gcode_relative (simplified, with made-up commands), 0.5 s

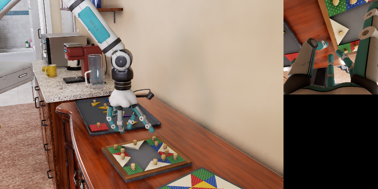R 587 90 72, 0 0 -100, -57 -82 0, 31, tips 0 -24 147, 110 -36 132, 14 19 147, -14 19 147, -109 -36 133. Camera 875 -911 499, -21 94 -28, 98 21 -1

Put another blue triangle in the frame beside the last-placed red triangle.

G91 G1 X-29.2 Y134.7 Z-0.2 A0.2 B0.2 C34.6 S31.7
M100 (index) 1.2 -0.4 -1.1
M100 (little) -0.5 -0.3 0.5
